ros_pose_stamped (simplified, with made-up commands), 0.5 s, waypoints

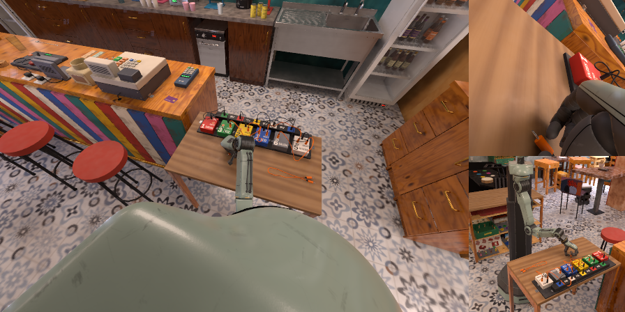R 494 380 3, 21 -3 -98, 14 99 0, 8, tips 23 37 129, 24 77 130, 8 52 89, -13 49 80. Base. Head 38 57. Camera 86 43 772, 44 34 -84, 61 -79 0
pose: {position: {x: 0.4944, y: 0.3799, z: 0.0035}, orientation: {x: 0.069, y: 0.992, z: -0.007, w: 0.108}}
gripper: {position: 0.0085}
thumb: {thumb_x: 0.0225, thumb_y: 0.0368, thumb_z: 0.1285}
index: {index_x: 0.0238, index_y: 0.0766, index_z: 0.1304}
middle: {middle_x: 0.0079, middle_y: 0.0521, middle_z: 0.0895}
ring: {ring_x: -0.0133, ring_y: 0.0487, ring_z: 0.0797}
base: {forward: 0.0000, left: 0.0000, turn_left: 0.000}
head: {pan: 0.655, tilt: 0.988}

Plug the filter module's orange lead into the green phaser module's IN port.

pose: {position: {x: 0.4935, y: 0.3780, z: -0.0012}, orientation: {x: 0.054, y: 0.980, z: 0.010, w: -0.190}}
gripper: {position: 0.0086}
thumb: {thumb_x: 0.0225, thumb_y: 0.0361, thumb_z: 0.1283}
index: {index_x: 0.0239, index_y: 0.0769, index_z: 0.1304}
middle: {middle_x: 0.0079, middle_y: 0.0522, middle_z: 0.0896}
ring: {ring_x: -0.0134, ring_y: 0.0489, ring_z: 0.0794}
base: {forward: 0.0000, left: 0.0000, turn_left: -0.001}
head: {pan: 0.653, tilt: 0.988}
